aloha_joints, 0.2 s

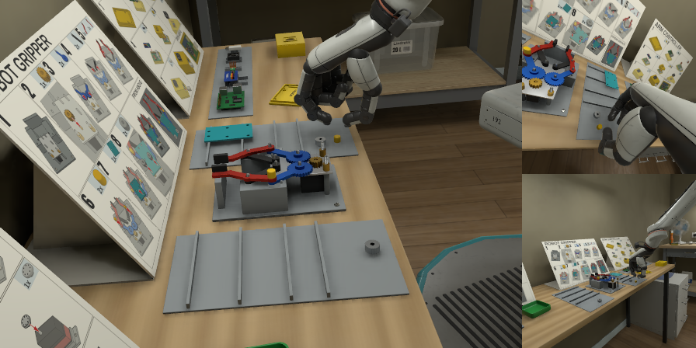R joints 4 -4 140 -67 31 83, 495 -100 828, 0 1 -100, 71 -70 0, 7, tips 25 46 155, 25 87 156, 9 62 105, -14 57 94, -30 55 84. Torso joints 411. Camera 914 695 1255, -28 -82 -50, -93 36 -9
[0.071, -0.077, 2.447, -1.174, 0.542, 1.453, 0.05, 0.025, 0.046, 0.155, 0.025, 0.087, 0.156, 0.009, 0.062, 0.105, -0.014, 0.057, 0.094, -0.030, 0.055, 0.084, 0.411]

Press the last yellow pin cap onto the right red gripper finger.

[0.065, -0.070, 2.448, -1.197, 0.550, 1.478, 0.05, 0.025, 0.046, 0.155, 0.025, 0.085, 0.157, 0.009, 0.062, 0.105, -0.014, 0.057, 0.094, -0.030, 0.055, 0.084, 0.411]
